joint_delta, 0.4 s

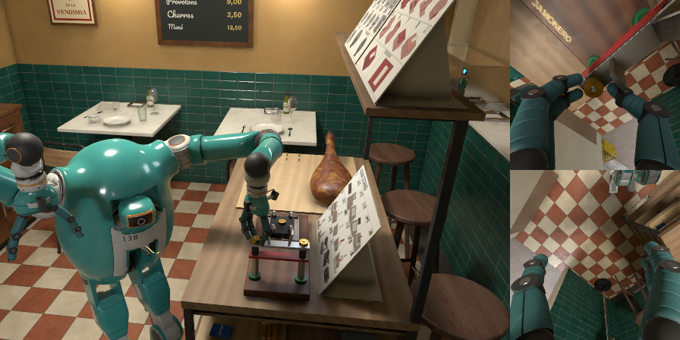R joints 15 130 23 113 137 -94 -53, 301 -321 1194, 0 0 -100, 0 100 0, 126, tips 0 -75 146, 12 74 147, -12 74 147. L joints 98 63 -67 97 -79 98 52, 480 194 1062, 0 0 -100, 100 -8 0, 33, tips 0 26 145, 12 -24 146, -12 -24 146. Torso joints 473. Base. Camera 1226 -531 1767, -65 63 -42, 69 73 1

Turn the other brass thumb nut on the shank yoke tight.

R499501500500500500500500i500500500m500500500 L500500500499500500498472t500489497i500508498m500509498
